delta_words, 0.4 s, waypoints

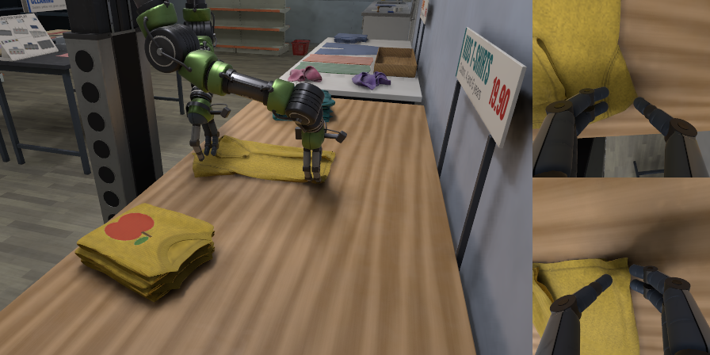R 135 469 960, 11 99 7, -29 11 -95, 24, tips 0 -21 145, 12 20 147, -12 20 147. L -170 442 1031, 7 99 -13, -34 -10 -94, 34, tips 0 26 145, 12 -25 146, -12 -25 147. Base. Camera 504, 0 45 89, 100 0 0

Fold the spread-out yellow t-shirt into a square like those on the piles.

R down 17 tipnear 2 tipleft 1 close 1t500500500i500500500m500500500 L right 0t500501500i500500500m500500500
